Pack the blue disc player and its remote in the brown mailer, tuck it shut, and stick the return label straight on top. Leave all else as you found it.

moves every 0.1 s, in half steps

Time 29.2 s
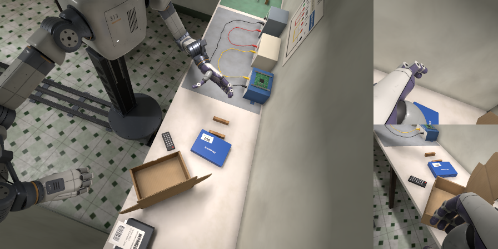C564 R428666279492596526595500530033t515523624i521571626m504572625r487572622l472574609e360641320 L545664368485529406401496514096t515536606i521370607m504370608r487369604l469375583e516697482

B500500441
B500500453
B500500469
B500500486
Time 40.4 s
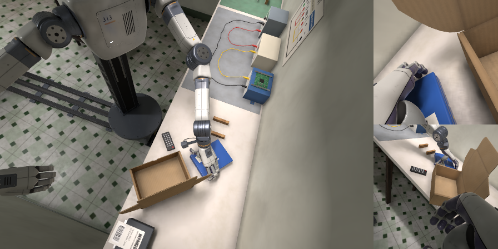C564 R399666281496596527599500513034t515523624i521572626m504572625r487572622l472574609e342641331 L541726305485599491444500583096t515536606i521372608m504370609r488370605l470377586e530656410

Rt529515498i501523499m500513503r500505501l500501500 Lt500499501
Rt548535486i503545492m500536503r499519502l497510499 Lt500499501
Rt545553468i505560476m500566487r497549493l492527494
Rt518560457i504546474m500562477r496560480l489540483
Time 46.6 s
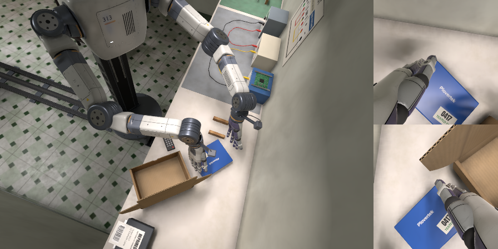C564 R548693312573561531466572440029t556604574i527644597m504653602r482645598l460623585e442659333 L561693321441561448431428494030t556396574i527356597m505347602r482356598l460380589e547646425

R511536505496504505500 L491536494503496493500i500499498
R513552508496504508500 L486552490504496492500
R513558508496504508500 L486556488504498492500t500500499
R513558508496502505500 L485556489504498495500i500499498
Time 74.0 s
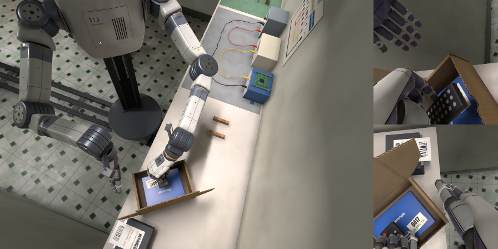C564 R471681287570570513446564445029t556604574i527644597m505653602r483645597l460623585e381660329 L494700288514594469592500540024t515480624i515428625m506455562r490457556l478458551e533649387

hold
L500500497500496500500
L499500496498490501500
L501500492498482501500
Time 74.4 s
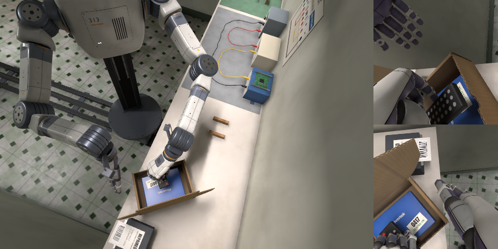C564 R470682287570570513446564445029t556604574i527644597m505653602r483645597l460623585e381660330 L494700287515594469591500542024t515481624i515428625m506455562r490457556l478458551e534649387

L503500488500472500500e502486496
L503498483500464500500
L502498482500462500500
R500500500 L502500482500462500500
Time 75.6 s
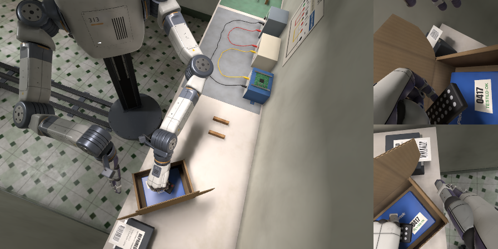C564 R470681287570570513446564445029t556604574i527644597m505653602r483645597l460623585e381660330 L497700279530594484547500588024t515481624i515428625m506455562r490457556l478458551e528645382

hold
hold
L500522500
L500542500e492514499
L500560500
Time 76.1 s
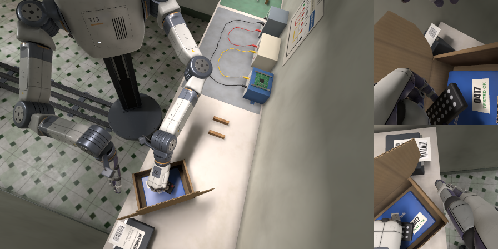C564 R470681287570570513446564445029t556604574i527644597m505653602r483645597l460623585e381660330 L497704279530594484547500589024t515481624i515428625m506455562r490457556l478458551e527647382

L499560498
L498554501
L498542501
L500532500
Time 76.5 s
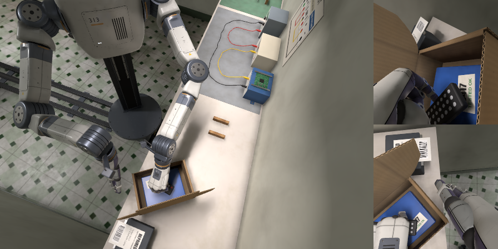C564 R470681287570570513446564445029t556604574i527644597m505653602r483645597l460623585e381660329 L496714279530594484547500588024t515481624i515428625m506455562r490457556l478458551e524651382

L500528500t501492499i501507499
L502516499t500497500i500503500
L500506500t500501500i500499500
Lt500503500i500497500
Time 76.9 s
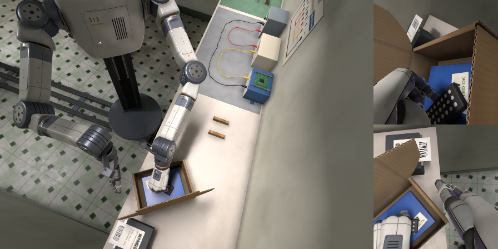C564 R470681287570570513446564445029t556604574i527644597m505653602r483645597l460623585e381660329 L496718279530594484547500588025t515482624i515428626m506455562r490457556l478458551e523653382

Lt500505500i500495500
Li500493500m500501505r500502503l500501504
Lt500502500i500493500m500502507r500501503l500501503
Li500494500m500501508r500502506l501502506
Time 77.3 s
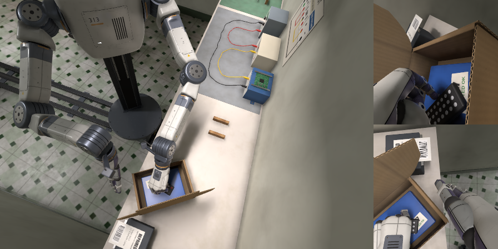C564 R470681287570570513446564445029t556604574i527644597m505653602r483645597l460623585e381660329 L496718279530594484547500588032t514486624i515423625m506456565r490458558l478459553e523653382

Lt500504500i500491500m500500506r500501503l500501503
L500500500t501507500i501490500m500500505l500500503
L500494500t501507500i501491499r500500502l500500502
L500486500t501505500l501501503
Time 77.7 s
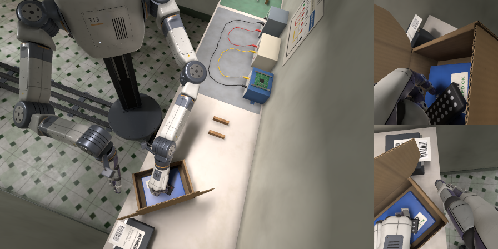C564 R470681287570570513446564445029t556604574i527644597m505653602r483645597l460623585e381660329 L496718279530594484547500588043t515492624i516411625m506457574r490459562l478460558e523653382

L502476499t500501500i499501500r500500502l501500501
L500466500t500499500i499504501r500500502l501500501
L499460498i500505501r500500502
L499472498i500503500
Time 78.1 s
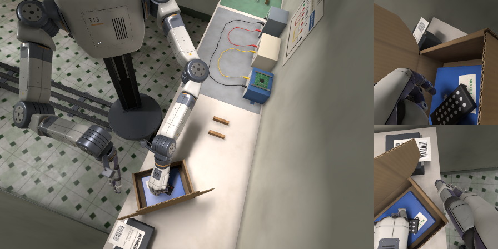C564 R470681287570570513446564445029t556604574i527644597m505653602r483645597l460623585e381660329 L496712279530594484547500588042t515492624i515413626m506457574r490459565l479461559e525651382

L500488500r500501501
hold
hold
hold
L504506517
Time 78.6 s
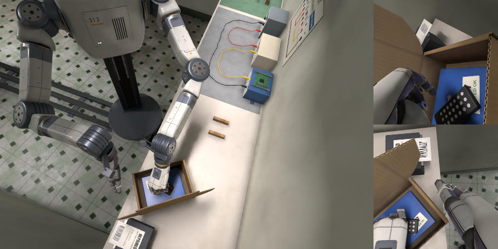C564 R470681287570570513446564445029t556604574i527644597m505653602r483645597l460623585e381660329 L496710279530594484547500588041t515492624i515415625m506457574r490460566l479461560e525650382

L509510533e532502521
L512514548e544504530
L509512550e542506531
L502512548e535506529
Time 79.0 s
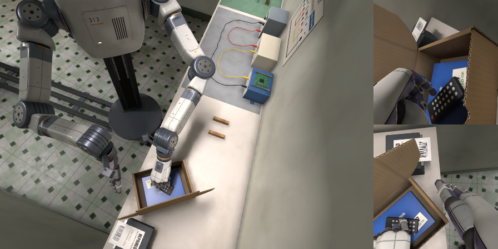C564 R471681287570570513446564445029t556604574i527644597m505653602r483645597l460623585e381660330 L498712287530594484547500588041t515492624i515415625m506457574r490460566l479461560e533651387

L496506542e529506526
L492502540
L490502541
L490502541
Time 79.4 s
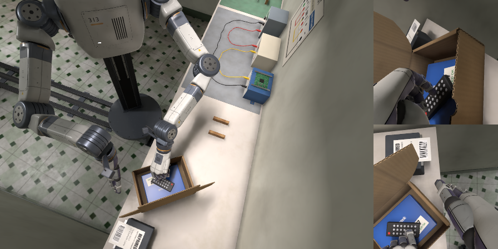C564 R470681286570570513446564445029t556604574i527644597m505653602r483645597l460623585e381660330 L497713294530594484547500588039t514490624i515415625m506457574r490460566l479461560e538652392

L491502539
L491502536t502503500
L491502529t503503500
L496502518
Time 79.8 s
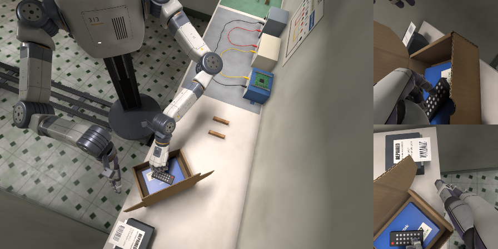C564 R470681287570570513446564445029t556604574i527644597m505653602r483645597l460623585e381660330 L495713302530594484547500588040t514491624i515415625m506457574r490460566l479461560e541653396

Lt503503500
hold
hold
Rt503498502i500498502m499499501
Rt518481512i496490510m499481515r500491508l500499501
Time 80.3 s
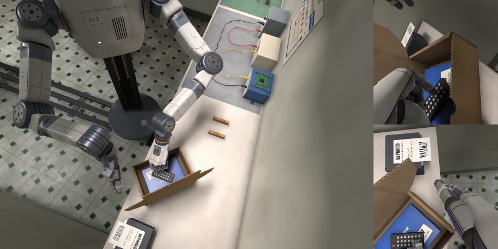C564 R470681287570570513446564445029t558602575i526642599m504652603r483644598l460623585e381660330 L495713302530594484547500588040t515491624i515415625m506457574r490460566l479461560e541653396

Rt521452530i492477519m499428521r502454523l501481513 Lt503503499
Rt499425544i490471521m501399488r505411506l510440515
Rt456411539i493473516m502419459r507412466l518421484
Rt442431520m502465457r505447450l514442461
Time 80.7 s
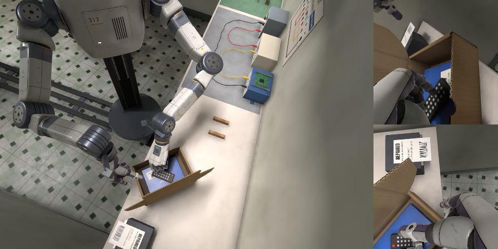C564 R470681287570570513446564445048t548515625i516610622m505546589r489545590l471546588e381660330 L495713302530594485547500588040t515491624i515415625m506457574r490460566l479461560e541653396

Rt459459503l512479465 Lt502503500
Rt484482497m501498493r500498490
Rt492493498m500500495r500500494l502500494
R502492499498498501500t494512501i499489502l500500496 L500490497
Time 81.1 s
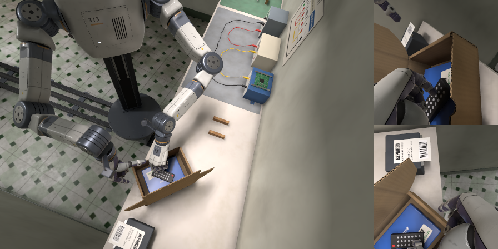C564 R470681287570570513446564445071t519488623i515605624m506543576r490540569l479539563e381660330 L495713302530594484547500588040t515491624i515415625m506457574r490460566l479461560e541653396

R508478497493494505500t496512501i500488502 L503470488t502504501
R514458495486486508500t499513500i500488500l500500499 L506440488497498502500t500500501i500502500
R520438490481480511500t500509499 L509416499497494507500t498497500e521460502
R523424488476476515500t500511500i500498498 L512416516498488514500t498495500i500505500e533464518
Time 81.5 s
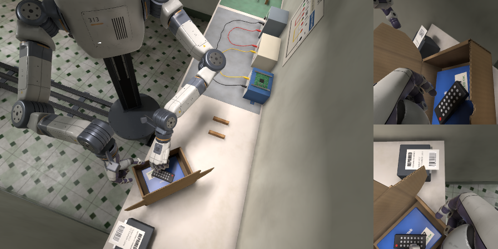C564 R473673285565575513449555434046t515506624i515589626m506544574r490540566l478539560e384655327 L496701301528595484544502590040t516492624i515416625m506457574r490460566l479461560e543649396

R526420489474474516500t500514500i500492499 L518434532497480524500t499496500
R527424490473472517500t500513500i500488500 L522456541495476531500t500496500i500505500
R529430489474472516500t500510500i500488500 L526466543494474533500t500496500i500505500
R528436487474474516500t500498500i500496500 L526472540496474532500t500491500i500505500
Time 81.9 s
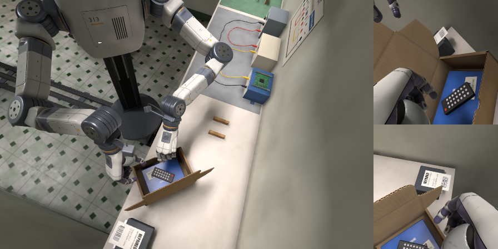C564 R477660283555583510457538418027t515519624i515578625m506544574r490540566l479539560e390644324 L499693308513598484531511595033t515488624i515422625m506457574r490460566l479461560e551648405

R526444489474474516500t500504499i500493499m500500499r500500499l500500499 L529474533496474532500t500496500i500504500
R523450488474474516500t500502500i500495500m501500500r501500500l501500500 L533478526497476534500t500496500i500504500
R525456490474474516500 L538478519496476532500t500497500
R526460489473474514500t500505500i500495500 L544482513496474532500t500499500i500501500
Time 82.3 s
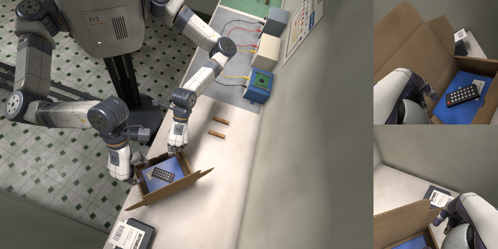C564 R482650281544590504469519407022t515521624i515572625m507544574r491540566l479539560e395636323 L505688314494598482511519598025t515482624i515427625m506457574r490460566l479461560e556650416

R527462490473474514500t501515497i502485497m500500497r499500497l500500498 L547482508494474533500t501494499i501506499m500500499r500500499l500500499
R526464489474474516500t500504499i500495499m499500500r499500500l500500499e513462498 L553486502494474533500t500498500i500501500m500499500r500500501l500501500
R526464489474474516500t499495501i499505501l500500501 L553486499496476532500t500493499i500506499m500500499r500500499l500500499
R526466489473472514500l500500501 L555486498496474532500t499501501i499498501m500500501r500500501l500500501
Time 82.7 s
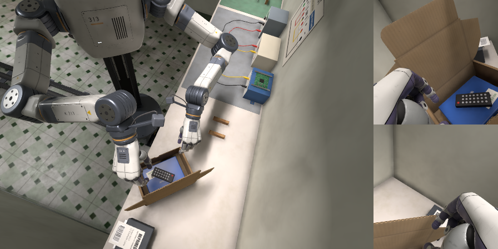C564 R487642278534594493488497401016t515525624i515568625m506544574r490540566l479539559e398629323 L515684314474593475486522597017t515476624i515431625m507457573r490460565l479461559e560651424

R525472490473474514500m500500501 L555486498496474532500t500501500
R525476490474474516500 L554486496494474533500e510500532
R525482490474474516500 L557488494493474532500t500501500i500499500
R527488490474472516500 L561490489493474532500
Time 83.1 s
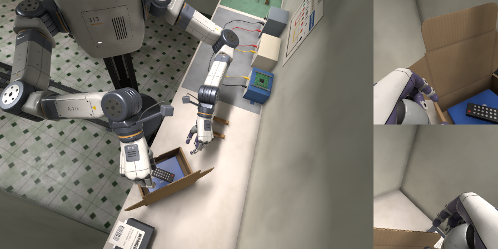C564 R491638276527595484505482402020t514522625i515571626m506544574r490540566l479539560e400625323 L524682313461586467467521592021t515478624i515428626m507457574r490460566l479461560e561651431

R526496491473474514500 L564492483496474532500
R525502490473474514500 L569492476496476532500
R525508490474474516500 L571494469496476532500
R522510489476476515500 L575496464496474532500
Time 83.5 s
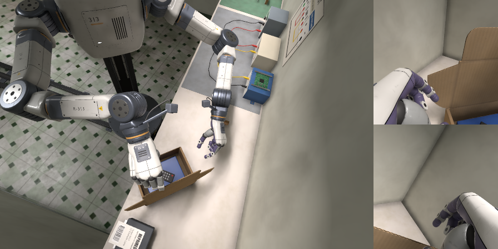C564 R497638273520593470528465411021t514522625i515571626m506544574r490540566l479539560e401625323 L539680308448573455446513583021t515479624i515428626m507457574r490460566l479461560e561652433

R520510493479478512500 L577500457496474532500
R514508495486484508500 L576500455495476531500
R509506496489490505500 L571500459494478526500
R505504497494494502500 L556498468495482521500
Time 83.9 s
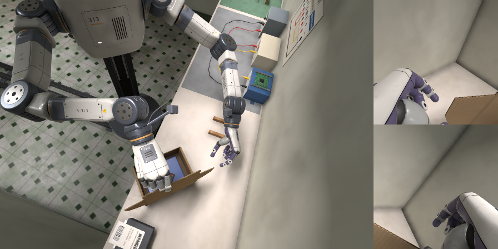C564 R500639272518591462538458418021t514522625i515571626m506544574r490540566l479539560e401625323 L553679300443561445432503573021t515479624i515428626m507457574r490460566l479461560e559654428

L538500478498486514500
L521500488499492508500
L509500496
hold
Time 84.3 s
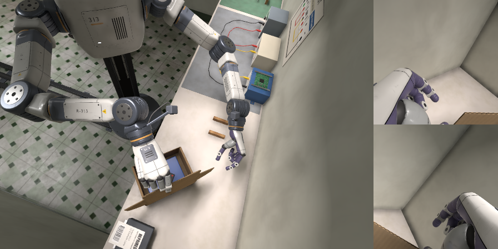C564 R500639272519591462539458418021t514522625i515571626m506544574r490540566l479539560e400626323 L557679297442557441429500570021t515479624i515428626m507457574r490460566l479461560e558655425

hold
R504520495t501503500i500498500
R505538489t501508499i501493499m500500499r500500499l500500499e503512500
R505554489t500505500i500495500m500499500r500500501l501500500 Le503494500
R504552492t500506499i500494499m500500499r500500499
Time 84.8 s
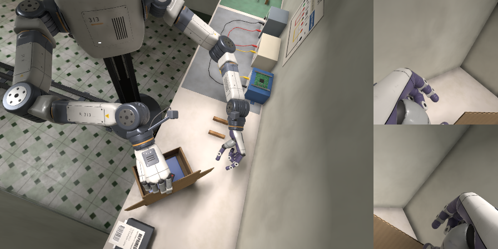C564 R500645270519591462539458418012t515527624i516566625m506543574r490540566l479539559e401628323 L557679297442557441429500570021t515479624i515428626m507457574r490460566l479461560e558655425

R503548498t500501500i500499500m500500501r500500501
R500538500t501506498i501493498m500501500r500500499l500500499
R500520500t500499500i500501500m500500501r500500501l499500500
Rt500505499i500495499m500500499r500500499l500500499
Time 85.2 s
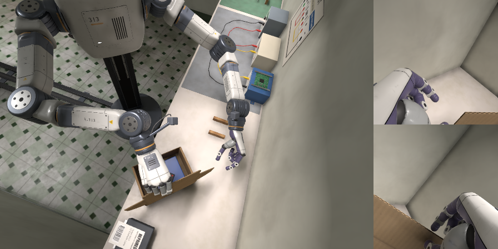C564 R501653270519591462539458418006t516531623i516562624m506544574r490540566l479539559e400632324 L557679297442557441429500570021t515479624i515428626m507457574r490460566l479461560e559655425

Rt501509498i501491498m500500497r500500497l501500498
Rt500501501i500499501m500500501r500500501l501500501
Rt499499502i499501502m500500502r500500501
R500500500t499499502i499501502m500500502r500500502
Rt500503500i500496500
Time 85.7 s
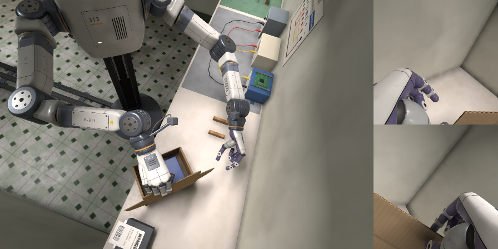C564 R501653270519591462539458418003t515534625i516560626m506543574r490540566l479539560e400632324 L557679297442557441429500570021t515479624i515428626m507457574r490460566l479461560e559655425

Rt500506500i501494500
Rt500505500i501495500
Rt500505500i501495500
Rt500503499i500496499
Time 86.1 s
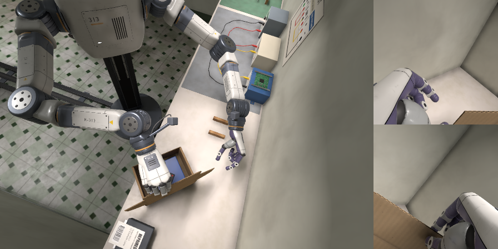C564 R501653270519591462539458418000t515538625i516555626m506543574r490540566l479539560e400632324 L557679297442557441429500570021t515479624i515428626m507457574r490460566l479461560e559655425

Rt501511496i502488495m500500498r500501498l500500498
Rt502519492i504481491m500500497r500500497l500500497
Rt502521491i504480491m500500497r500500497l501500497
R498502504494500499500t502521491i504480491m500500497r500500497l501501497
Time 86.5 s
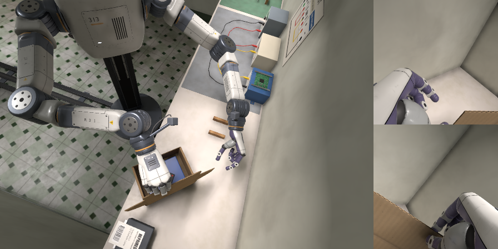C564 R501653270519591462539458418000t515540624i516553625m506543572r490540564l479539557e400632324 L557679297442557441429500570021t515479624i515428626m507457574r490460566l479461560e559655425

R495502511487500495500m500500497r500500497
R490506520479500491500m500500497r500500497l500500498
R487510527472500485500t502519492m500500497r500500497l500500498
R483516532468500486500
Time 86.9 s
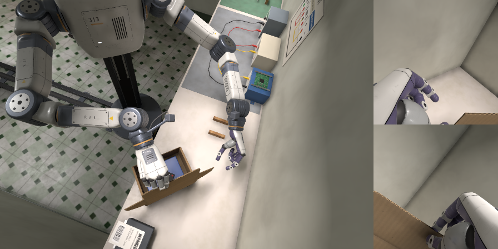C564 R499653273524584451536446424000t515541624i516553625m506544568r490540560l479539554e396636323 L557679297442557441429500570021t515479624i515428626m507457574r490460566l479461560e559655425

R483520534467500484500m500500497r500501497l500501498e465540503
R484526533468500486500e469540505
R485534530471500487500m500500497l500501498e476544507
R487540527473500487500m500501498r500501499e481548511
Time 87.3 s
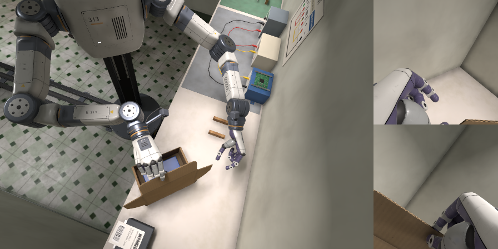C564 R496655279532569434529427438000t515542623i516554626m506544565r490541557l479541552e390644324 L556679298442557441429500570021t515479624i515428626m507457574r490460566l479461560e559655425

R487548524475500489500t502513495i503483493e485548513
R490554520479500491500t501503499i501493498m500500501l500500501e489542513
R493558515483500493500t500496501i500499499r500499501e495542513
R496560508485500493500t500492502i500500499e498540514
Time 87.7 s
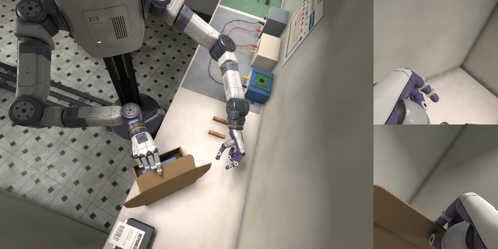C564 R494662284537555425523416450000t515543623i516558626m506544565r490541557l478541552e387652326 L556679298442557441429500570021t515479624i515428626m507457574r490460566l479461560e559655425

R497552507485502493500t500496501i500498499
R496558508487500495500t500496500i500499499
R498560501488500497500t500493500i500501498m500499501r500500501l500499501
R501560494489500495500t500492501i500500498m500499506r500500502l501498503
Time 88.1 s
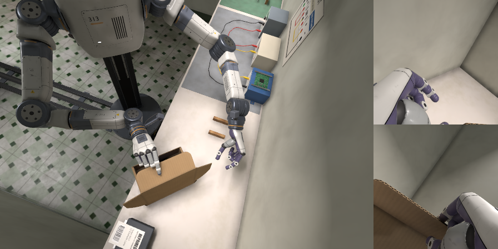C564 R493669286539544420519410460004t515537623i514568627m507544565r491541558l478540553e387658329 L556678298442557441429500570021t515479624i515428626m507457574r490460566l479461560e559655425

R503558490490502497500t500493501i501496497r499501504
R502556489490502497500t500493501i501495498m500500506r499500504l501498503e514522512
R503552488490500497500t500493500i501495498m500500504r500500504l500500502
R505546487493500497500i501495498r500500502l500500502
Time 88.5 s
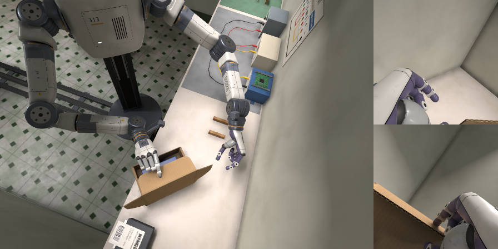C564 R494677285541537416515407467015t515527624i514573625m507543572r490541563l479538557e389663331 L557679298442557441429500570021t515479624i515428626m507457574r490460566l479461560e559655425

R505542487496500498500m500500502r500500502
R503528488i501491498r500500502l500500502
hold
Ri501490499
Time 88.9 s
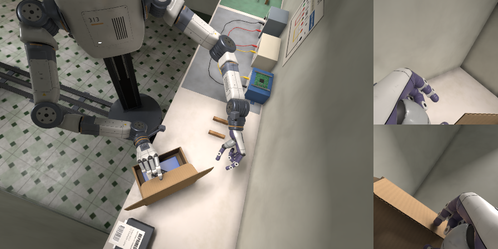C564 R495682284541534415514406469018t515525624i515572624m507543574r490541565l478538559e391665333 L557679297442557441429500570021t515479624i515428626m507457574r490460566l479461560e559655425

Rr500500501
Ri501491500
hold
L500502497
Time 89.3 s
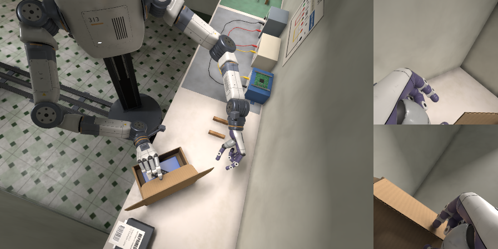C564 R494682284541534416514406469016t515525624i515569625m507543574r490541566l478538559e391665333 L557679297442557441429500570021t515479624i515428626m507457574r490460566l479461560e559655425

Ri501493499 L500502497
L500502497
L500502497
Ri501495499
Ri501496499
hold
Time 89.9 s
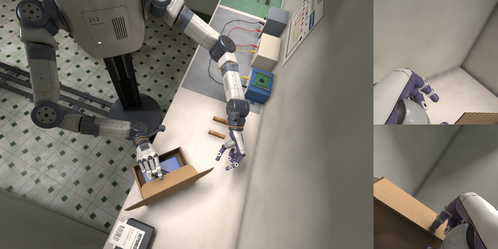C564 R494682284541534416514406469015t515525624i515567625m507543574r490541566l478538559e391665333 L557679297442557441429500570021t515479624i515428626m507457574r490460566l479461560e558655425

R496502505i501497499 L496502498
R489494523 L488502494
R475482537 L483502493
R460470544i500499500e455492493 L483500493
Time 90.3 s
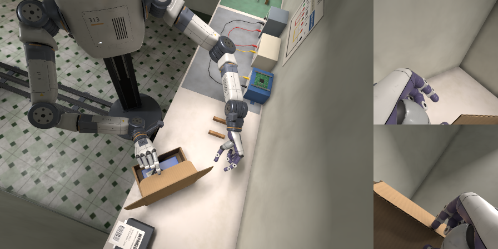C564 R491679289541535416514406469015t515525624i516566625m507543574r490541566l478538559e388665333 L554679296442557441429500570021t515479624i515428626m507457574r490460566l479461560e558655424

R441456537e439480487 L488498494
R425442526502500499500i499500500e423470486 L493500497
R427426511509498496500t500499500i499503500e418462485
R440406499519496492500i499504500e427450484
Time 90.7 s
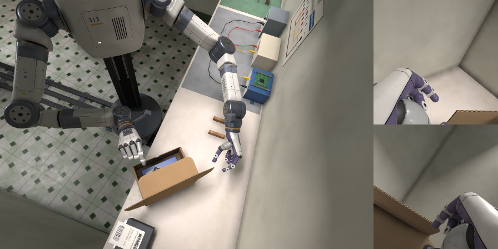C564 R478667293542537417513407465016t515524624i515568625m507543574r490541566l478538559e374660330 L553679296442557441429500570021t515479624i515428626m507457574r490460566l479461560e558655424

R459392490527494490500t500498500i499504500e441444483
R471392487533494488500e452442485
R474404481535492487500t500498500i500502500e457444489
R475420476536492484500e460448492
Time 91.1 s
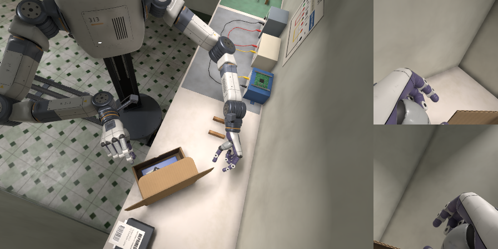C564 R472648291550551429508416446020t514522624i515571625m507543574r490541566l478538559e364649327 L553679296442557441429500570021t515479624i515428626m507457574r490460566l479461560e558655424

R475442471536492484500
R477458467537492486500
R479474464537492486500
R479486461535492487500
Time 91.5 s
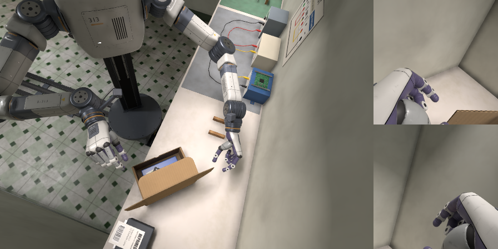C564 R468641285558561446504432427021t514522624i515572625m507543574r490541566l478538559e357642327 L553679296442557441429500570021t515479624i515428626m507457574r490460566l479461560e558655424

R480496458534492486500
R479506456537492486500
R479514454537492486500e473484507
R479520451537492486500e473484507
